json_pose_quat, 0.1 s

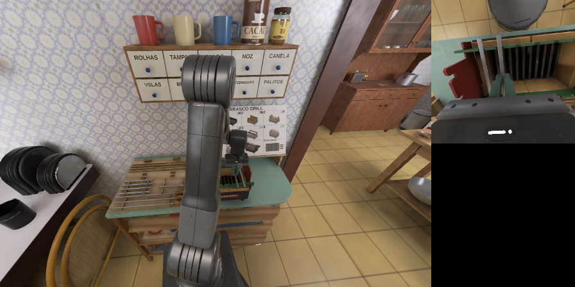R 402 -241 149, 0 0 -100, 16 99 0, 7. Base. Camera -84 -21 749, 77 -18 -61, -23 -97 0
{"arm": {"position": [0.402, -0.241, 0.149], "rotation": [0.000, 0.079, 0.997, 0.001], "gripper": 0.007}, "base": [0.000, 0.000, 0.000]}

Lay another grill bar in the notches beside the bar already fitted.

{"arm": {"position": [0.402, -0.242, 0.145], "rotation": [0.001, 0.079, 0.997, 0.001], "gripper": 0.000}}
